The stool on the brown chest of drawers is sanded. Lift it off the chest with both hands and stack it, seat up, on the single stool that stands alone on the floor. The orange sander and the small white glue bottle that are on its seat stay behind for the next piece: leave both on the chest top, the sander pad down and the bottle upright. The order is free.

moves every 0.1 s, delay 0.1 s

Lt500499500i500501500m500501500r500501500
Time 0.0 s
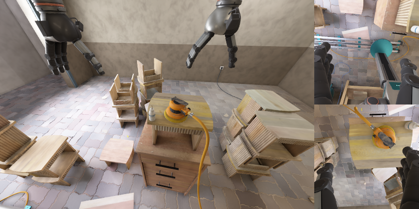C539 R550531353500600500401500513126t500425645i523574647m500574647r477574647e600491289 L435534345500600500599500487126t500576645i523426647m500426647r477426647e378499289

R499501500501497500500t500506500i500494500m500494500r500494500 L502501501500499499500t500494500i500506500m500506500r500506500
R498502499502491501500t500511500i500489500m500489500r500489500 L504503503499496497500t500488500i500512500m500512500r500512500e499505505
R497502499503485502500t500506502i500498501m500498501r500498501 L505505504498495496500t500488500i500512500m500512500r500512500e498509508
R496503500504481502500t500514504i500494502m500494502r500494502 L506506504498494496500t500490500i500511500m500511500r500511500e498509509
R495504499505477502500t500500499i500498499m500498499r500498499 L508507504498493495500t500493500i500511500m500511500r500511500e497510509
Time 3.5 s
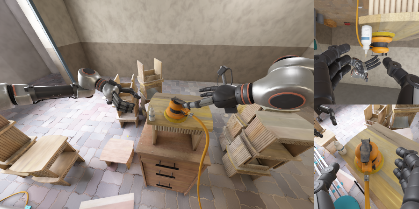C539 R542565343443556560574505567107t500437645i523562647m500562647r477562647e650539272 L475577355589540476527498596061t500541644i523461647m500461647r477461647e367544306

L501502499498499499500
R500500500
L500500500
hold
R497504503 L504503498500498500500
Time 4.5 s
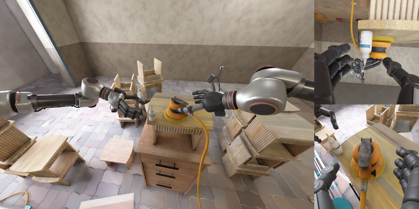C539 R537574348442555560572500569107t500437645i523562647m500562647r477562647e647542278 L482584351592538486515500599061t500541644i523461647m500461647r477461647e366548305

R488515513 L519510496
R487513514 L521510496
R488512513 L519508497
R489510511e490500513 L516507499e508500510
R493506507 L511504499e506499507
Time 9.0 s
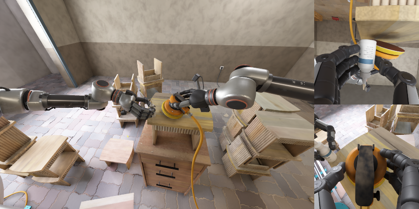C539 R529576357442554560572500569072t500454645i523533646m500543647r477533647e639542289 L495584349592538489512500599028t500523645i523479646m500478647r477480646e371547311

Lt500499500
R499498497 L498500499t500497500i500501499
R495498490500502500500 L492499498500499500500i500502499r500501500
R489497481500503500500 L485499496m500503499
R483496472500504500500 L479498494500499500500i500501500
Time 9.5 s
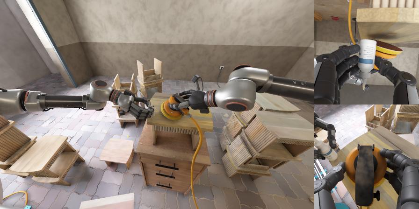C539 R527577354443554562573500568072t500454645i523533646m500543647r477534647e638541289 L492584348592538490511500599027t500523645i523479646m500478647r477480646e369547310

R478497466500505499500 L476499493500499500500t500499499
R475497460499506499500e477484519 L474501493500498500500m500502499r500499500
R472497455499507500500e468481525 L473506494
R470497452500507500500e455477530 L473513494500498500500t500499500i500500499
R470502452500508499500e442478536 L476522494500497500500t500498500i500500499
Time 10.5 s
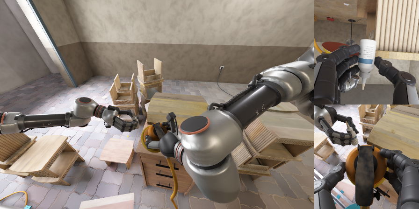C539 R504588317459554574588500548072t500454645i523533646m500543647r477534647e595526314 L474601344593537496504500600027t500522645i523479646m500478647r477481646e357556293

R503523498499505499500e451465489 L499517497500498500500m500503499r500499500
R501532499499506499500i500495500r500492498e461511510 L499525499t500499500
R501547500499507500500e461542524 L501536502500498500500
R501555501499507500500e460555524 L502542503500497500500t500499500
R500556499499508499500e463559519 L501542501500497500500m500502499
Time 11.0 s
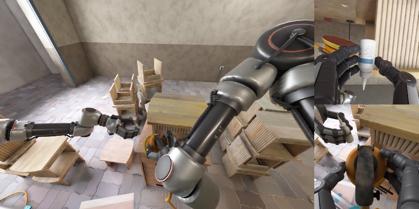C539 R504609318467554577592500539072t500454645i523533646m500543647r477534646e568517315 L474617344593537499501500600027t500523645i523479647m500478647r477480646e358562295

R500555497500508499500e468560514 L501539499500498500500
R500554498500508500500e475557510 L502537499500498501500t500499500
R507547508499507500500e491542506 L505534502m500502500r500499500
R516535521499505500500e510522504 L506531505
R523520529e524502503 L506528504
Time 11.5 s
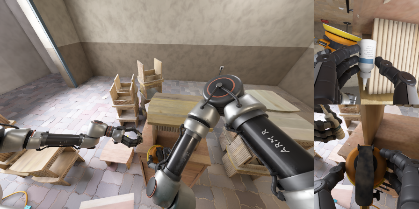C539 R507638321478554581597500526072t500453645i523532646m500543647r477534646e554547323 L475637345593537501499500600028t500524645i523479647m500478647r477480646e363573299

R527507533e532489501 L506524503
R526500533e532483499 L505519502
R523499531e528483498 L503514502
R519500526e520488497 L502511501
R515501520e505488497 L501510501
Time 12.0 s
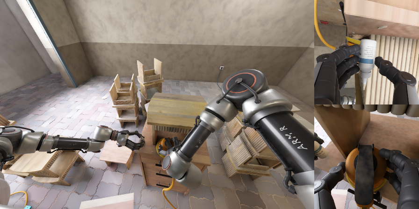C539 R520643339479555581597500525072t500454645i523532646m500543647r477533646e568543323 L478649347593537501498500600028t500524645i523479647m500478647r477479646e367581303

R510503512e485487497 L500508500
R505505507t500517499i500498500r500493500e470488497 L500507500
R502507502e465494496 L500507500
R501508500e471498497 L500506500
R502507498e482503498
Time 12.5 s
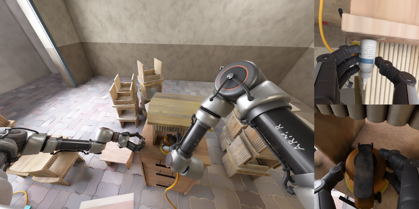C539 R523645345479554581597500525072t500453645i523530646m500543647r477533646e561537322 L478653348593537502498500600028t500524645i523479647m500478647r477479646e369584303

R502505498e491504499 L501501500
Rt500517499i500500499m500484498r500494499
hold
hold
hold
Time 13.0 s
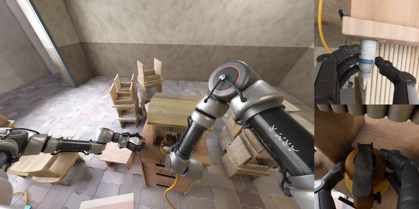C539 R523646345479554582597500525072t500453645i523530646m500542647r477533646e556536321 L478654348593537502498500600028t500524645i523480647m500478647r477479646e369585304

Rt500519498i500499500r500494499
hold
R501506499t500509499m500492499r500497499 Lt500499500m500501500
R502505498t500499500i500501500m500500501r500500501 L499500501t500501500i500499500m500499500
R502504497m500501500r500501500 L498500501r500499500
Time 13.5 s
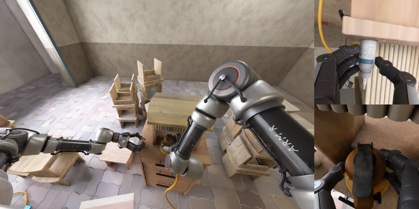C539 R523646345479554582597500525073t500452645i523531646m500543647r477533646e556536322 L478654348593538502498500600028t500524645i523480647m500478647r477479646e369585304

R502503496t500499500i500502500m500502500r500502500e504505501 L498499501t500502500i500498500m500498500r500498500
Rt500499500i500502500m500502500r500503500e504504501 L498499500t500503500i500497500m500497500r500497500
R501500496t500498500i500503500m500503500r500504500 L498499499t500504500i500495500m500496500r500496500
R501499496t500492500i500515500m500509500r500514500 L498499499t500509500i500490500m500492500r500491500
R501499496t500485500i500526500m500514500r500521501e505502501 L497498500t500513499i500486500m500487499r500486500
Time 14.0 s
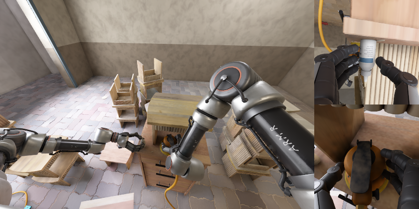C539 R524646344479555581597500525079t500449645i523535646m500546647r477536646e557537321 L477653347593538502498500600035t500527645i523476647m500474647r477476646e368584303

R501497494t500488500i500522500m500511499r500519500e509503501 L494497500t500517499i500483500m500484499r500482500
R502494491t500494500i500513500m500506499e513502501 L491496500t500519500i500481500m500482500r500480500
R504490485t500501500i500503500e518502501 L487492500t500516500i500484500m500484500r500483500
R505486479t500504500e520502501 L484488501
R507480475500501500500e516495500 L483486503502501501500
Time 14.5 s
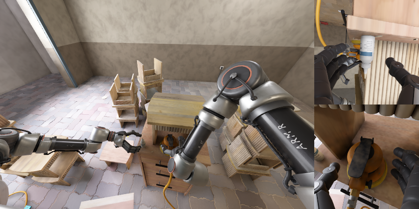C539 R525642338479555581597500525101t500439645i523557646m500557646r477556646e563537322 L472650348593538502498500600078t500548645i523452647m500452647r477452647e366581301

R507474472499502500500e506487497 L485483505506503502500
R506465471496507500500e503473493 L487482507511506504500
R506454474491514500500e510457486 L490480509514509506500
R506446477487519500500e519445478 L493477512517510508500t500501500
R506442478485521500500e527442471 L496475514520511509500
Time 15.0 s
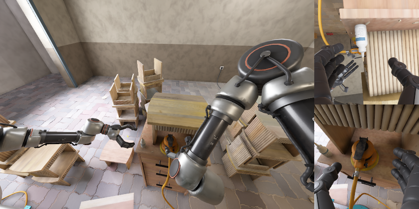C539 R530623323492563577600501510098t500442645i523557646m500557646r477557646e569525319 L464640351590545500509482598085t500552645i523449647m500449647r477449647e362573299

R512443484485520501500 L498473515522512510500
R522445494486517504500 L499472516523513510500
R534454507489510509500 L500472516523513510500
R545467521493502513500 L500473516522512510500
R552475529496498514500e612524433 L501473516522512510500
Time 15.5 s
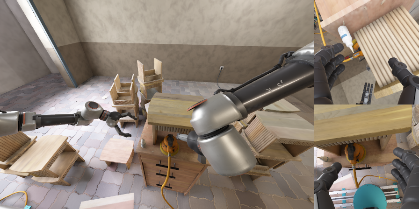C539 R542595319505580560598508481098t500442645i523557646m500557646r477557646e601501298 L463626360580560503537447577085t500552645i523449647m500449647r477449647e363562301

R554478531497497514500e596538428 L502473516523513510500
R552478531497497514500 L504475515523513510500
R551479531498497513500 L506477515522512510500
R550488534498497514500 L510479515521512510500
R548503538497497515500 L513481514521512509500
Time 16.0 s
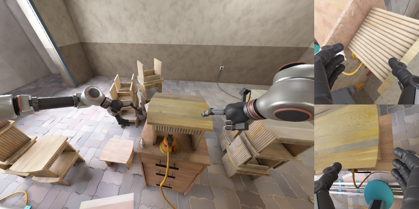C539 R570584337480581555593533485098t500442645i523557646m500557646r477557646e649523263 L465612369569571514563432538085t500552645i523449647m500449647r477449647e365551305

R541519538498497514500 L515484513519511508500
R530530534498497512500 L515486512517509508500
R521532529499497510500e502520506 L514488510516508507500
R516529525499498509500 L513490508514507506500
R512525520499499507500 L511492506511506505500
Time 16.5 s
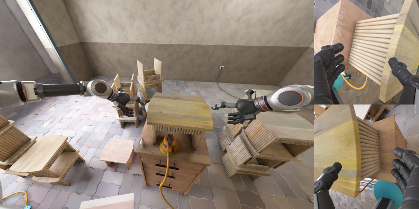C539 R588596355458577549583554488098t500442645i523557646m500557646r477557646e656542256 L472604375561574527577436501085t500552645i523449647m500449647r477449647e371543310

R509520515500499505500 L509493505509505504500
R506513509500499503500 L506496504506503502500
R502505504
hold
L499500499500500500500
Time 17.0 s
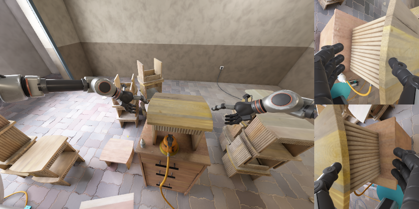C539 R592603361452574547580559488098t500442645i523557646m500557646r477557646e656548259 L476601378560574532579440489085t500552645i523449647m500449647r477449647e374540313

hold
hold
R492500504500500501500t500503500i500496500m500496500r500496500 L509500503t500499500r500501500
R484499509t500504500i500494500m500494500r500494500 L518501505i500501500m500501500
R479499514t500504500 L523502506e520491515
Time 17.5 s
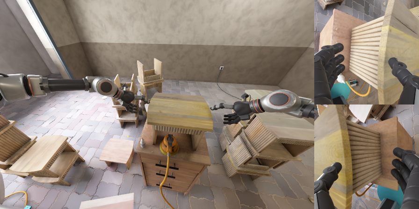C539 R589603362452574547579560488096t500442645i523556646m500556646r477555646e656547261 L479601378560574532580440489085t500552645i523449647m500449647r477449647e375540314

R476499515501500500500t500503500i500496500m500495500r500496500 L526502506501500500500
R476499511t500503500 L526501504
R478499508e491491517 L524500501
R479499505t500499500r500499500e491489515 L522500498
R479499504t500503500i500497500m500497500r500497500 L521500497
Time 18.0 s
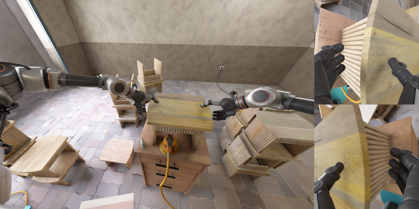C539 R577602368452573548579560489086t500446645i523551646m500550646r477551646e651544272 L492602380560573532580441489084t500552645i523450647m500450647r477450647e387535322

R481500503t500501500i500499500m500500501r500499500 L518500498
R484500502t500503500 L514500498
R491500501m500501500 L508500499
L503500499
hold
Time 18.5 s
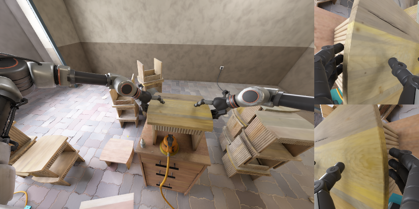C539 R569602369452573548579560489084t500448645i523549646m500550647r477549646e647540278 L500602379560573533580441489084t500552645i523450647m500450647r477450647e394532326

hold
Rt500503500i500497500m500497500r500497500 Lt500498500i500502500m500502500r500503500
Rt500508500i500491500m500491500r500491500 Lt500492500i500508500m500508500r500509500
Rt500512500i500487500m500488500r500487500 Lt500489500i500511500m500512500r500512500
Ri500488500m500488500r500487500 Lt500490500i500511500m500512500r500512500
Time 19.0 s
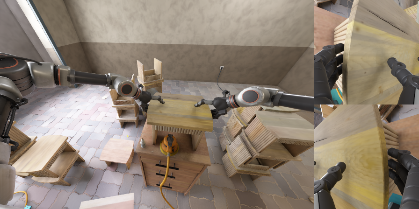C539 R569602369451573548579560489076t500452645i523545646m500545646r477545646e647540278 L500602379560573533580440488077t500549645i523454647m500454647r477454647e394532326

Rt500508500i500488500m500488500r500488500 Lt500492500i500512500m500512500r500512500
Rt500505500i500488500m500488500r500488500 Li500512500m500512500r500512500
Rt500509500i500501500m500488500r500488500 Lt500493500i500499500m500512500r500512500
Rt500512500m500488500r500488500 Lt500489500m500512500r500512500
Rt500508500m500488500r500488500 Lt500488500m500501500r500512500
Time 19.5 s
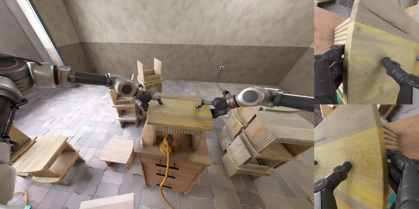C539 R569602369451573548579560489048t500463645i523535647m500528647r477527646e647540277 L499602379560573533580440489051t500538645i523463647m500470647r477471647e394532326

Rt500504499i500495500m500498500r500499500 Lt500499499i500501499m500501499r500505500
Rt500515496i500488499m500491497r500495498 Lt500490498i500508499m500508498r500504499
Rt500527491i500482497m500485495r500490496 Lt500479493i500514498m500516496r500510496
R499499499t500530489i500483496m500483494r500487495 L501499500t500469489i500518497m500520495r500515494
R499495499t500530489i500481496m500481495r500486496 L501495499
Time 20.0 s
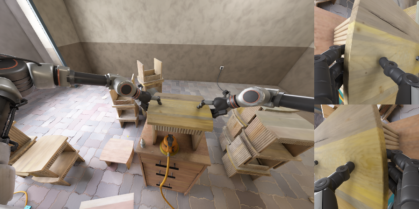C539 R569602369451572548578561489039t500469644i523534647m500525646r477521645e647541277 L499602379560573533579440489042t500532644i523465646m500472646r477477646e394533326

R499491499t500528490i500481496r500488497 L501490499t500471490i500518497m500519496r500515496
R499484499t500526491i500480495 L502483499t500474491r500515496
R498476498t500524492m500481495r500487496 L502476498t500476492i500519496m500519495r500516496
R497469497 L501469496
R497465497 L501465496
